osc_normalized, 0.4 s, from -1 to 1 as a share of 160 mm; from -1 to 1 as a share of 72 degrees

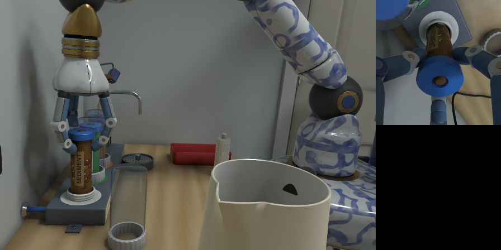R 604 93 139, 0 -1 -100, -46 89 -1, 29, tips 0 -22 146, 20 13 147, -19 11 146. Camera 513 642 307, -17 -96 -22, -98 16 8

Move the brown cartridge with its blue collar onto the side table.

[-0.091, -0.008, 0.228, 0.000, 0.000, 0.000, 0.56, 0.000, 0.044, -0.050, -0.044, -0.025, -0.088, 0.044, -0.020, -0.081]
